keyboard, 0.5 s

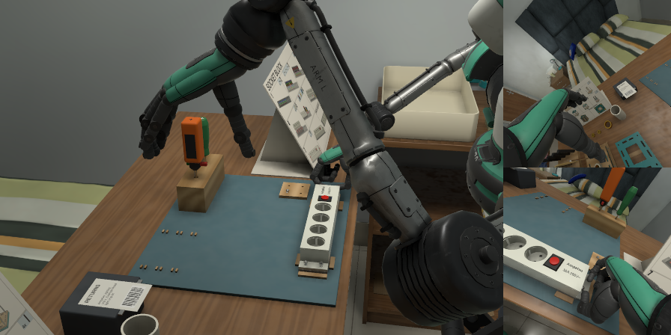R 178 742 1311, -6 97 -25, -98 -1 21, 10, tips 18 29 107, 18 65 108, 7 43 74, -10 40 66, -22 39 59. L -73 313 678, 0 100 1, 98 1 -20, 96, tips 15 12 123, 21 -106 124, 4 -106 125, -13 -107 122, -28 -104 102. Base. Camera 775, -1 45 89, 100 3 0

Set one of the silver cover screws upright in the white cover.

R> f9 s2
